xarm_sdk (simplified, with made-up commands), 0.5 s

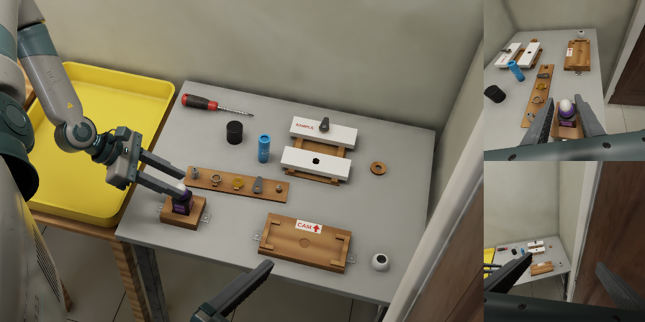R 429 -177 664, 64 56 -52, 62 -78 -9, 128. L 353 403 121, 73 -21 -64, -28 -96 0, 42. Base. Camera 287 -406 1260, 16 58 -80, 97 -25 1
right.set_servo_cartesian([429.3, -177.4, 663.5, -170.2, -57.8, 30.1])
right.set_gripper_position(850)
left.set_servo_cartesian([353.4, 402.7, 121.3, 179.7, -49.9, -15.9])
left.set_gripper_position(277)
base.move(0.0, 0.0, 0.0)

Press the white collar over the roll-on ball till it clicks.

right.set_servo_cartesian([428.6, -177.6, 663.8, -170.2, -57.9, 30.0])
left.set_servo_cartesian([330.9, 408.7, 150.8, 179.7, -49.9, -15.9])
base.move(0.1, -0.1, 0.0)
